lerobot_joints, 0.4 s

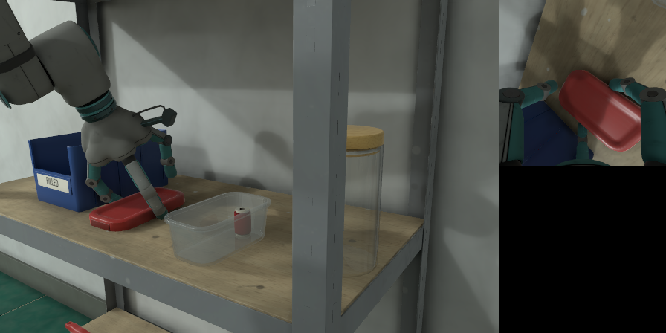R joints -40 61 47 26 -40 29 -108, 706 393 35, 49 0 -87, -87 0 -49, 109, tips 0 -62 179, 57 32 179, -57 32 179. Camera 184 -218 265, 79 57 -23, 58 -81 -2
{"j1.pos": -39.7, "j2.pos": 60.8, "j3.pos": 47.1, "j4.pos": 26.5, "j5.pos": -39.6, "j6.pos": 28.5, "j7.pos": -107.9, "grip.pos": 59, "thumb_x.pos": 0.0, "thumb_y.pos": -62.1, "thumb_z.pos": 178.7, "index_x.pos": 57.3, "index_y.pos": 31.5, "index_z.pos": 178.9, "middle_x.pos": -56.8, "middle_y.pos": 31.9, "middle_z.pos": 178.9}

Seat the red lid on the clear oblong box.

{"j1.pos": -38.6, "j2.pos": 54.0, "j3.pos": 52.4, "j4.pos": 29.4, "j5.pos": -41.0, "j6.pos": 27.0, "j7.pos": -107.1, "grip.pos": 51, "thumb_x.pos": 0.0, "thumb_y.pos": -62.5, "thumb_z.pos": 178.6, "index_x.pos": 52.1, "index_y.pos": 33.7, "index_z.pos": 178.9, "middle_x.pos": -51.0, "middle_y.pos": 32.8, "middle_z.pos": 179.0}
